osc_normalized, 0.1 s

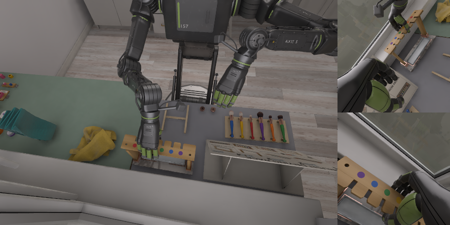R 623 -69 218, 1 2 -100, 100 3 1, 53, tips 14 12 124, 21 80 126, 4 80 125, -12 80 121, -28 77 110. L 411 145 291, 0 0 -100, -92 39 0, 38, tips 15 -20 125, 21 -73 125, 4 -73 126, -12 -74 122, -27 -76 109. Base. Camera 819 71 871, -46 -17 -87, -20 98 -8

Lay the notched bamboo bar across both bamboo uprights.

[-0.002, -0.001, -0.012, -0.008, 0.001, 0.007, 0.21, 0.000, 0.000, 0.000, 0.000, 0.000, 0.000, 0.000, 0.000, 0.000, 0.000, 0.000, 0.000, 0.000, 0.000, 0.000, 0.000, 0.000, 0.000, 0.000, 0.000, 0.000, 0.22, 0.000, 0.000, 0.000, 0.000, 0.000, 0.000, 0.000, 0.000, 0.000, 0.000, 0.000, 0.000, 0.000, 0.000, 0.000, 0.000, 0.000, 0.000]
